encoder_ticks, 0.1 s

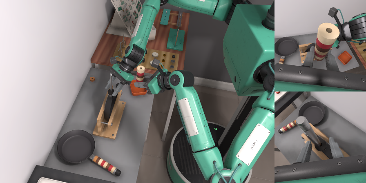R joints 94 23 -113 95 -122 39 55, 689 15 232, 51 39 -77, 61 -80 0, 45. L joints 54 45 -48 131 -132 70 -145, 568 106 385, 66 -49 -57, -60 -80 1, 27. Torso joints 667. Base. Camera 660 837 1145, -8 -66 -74, -100 5 6
3120,2305,766,3124,654,2492,2676,45,2662,2560,1498,3533,540,2847,400,27,667,0,0,2048

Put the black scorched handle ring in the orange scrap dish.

3120,2305,766,3123,658,2491,2673,0,2662,2560,1498,3533,540,2847,400,18,667,0,0,2048
